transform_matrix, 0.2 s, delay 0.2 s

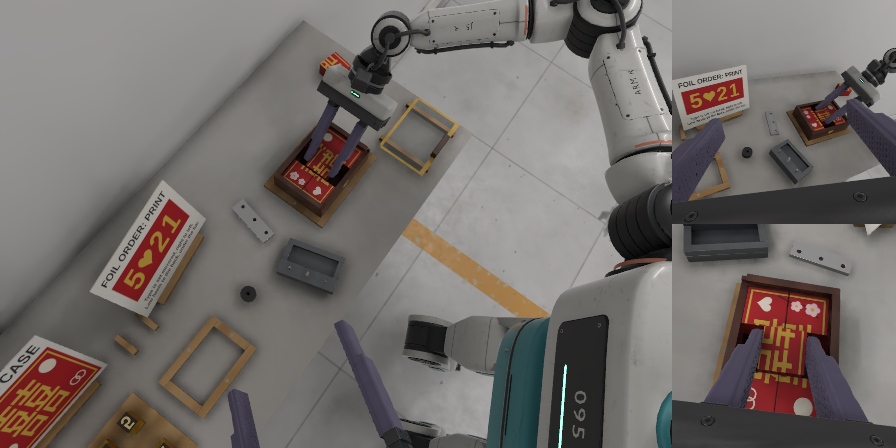R 487 -353 50, 25 59 -77, 92 -38 0, 45. L 447 24 345, 47 -75 -47, -65 -65 38, 128. Camera 445 26 859, -1 -31 -95, -97 -23 9
right matrix: 0.289 0.924 0.248 0.487 0.709 -0.381 0.593 -0.353 0.643 0.004 -0.766 0.050; gripper: 0.045
left matrix: 0.588 -0.654 0.475 0.447 -0.124 -0.653 -0.747 0.024 0.799 0.381 -0.465 0.345; gripper: 0.128

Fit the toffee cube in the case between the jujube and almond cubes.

right matrix: 0.291 0.924 0.247 0.487 0.709 -0.382 0.593 -0.353 0.642 0.002 -0.766 0.044; gripper: 0.062
